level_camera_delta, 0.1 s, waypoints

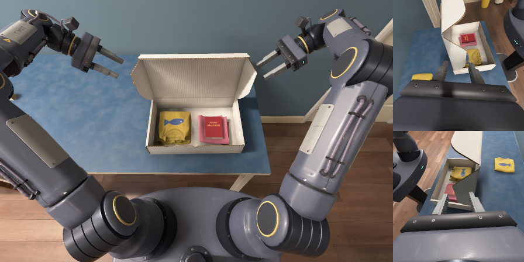R 237 458 506, -79 58 -21, -25 1 97, 50. L -273 445 504, 79 61 -2, -14 16 -98, 50. Base. Head 0 60. Camera 737, 0 87 49, 100 0 0

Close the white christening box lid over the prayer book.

R500500500500501500500 L511511527484506497500 B500499500 E497499
